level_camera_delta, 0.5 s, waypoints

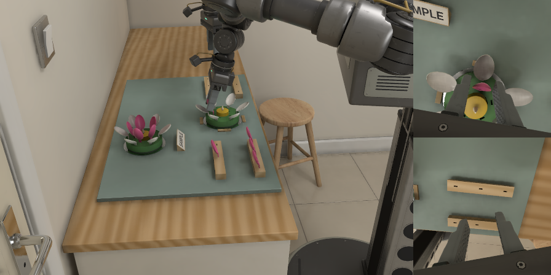R 10 515 1450, 0 100 0, -38 0 93, 38. L -6 607 1214, -28 96 -2, -5 0 100, 33. Base. Camera 679, -1 51 86, 100 3 0

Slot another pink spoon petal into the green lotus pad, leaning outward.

L506466489499501499500 B500500500
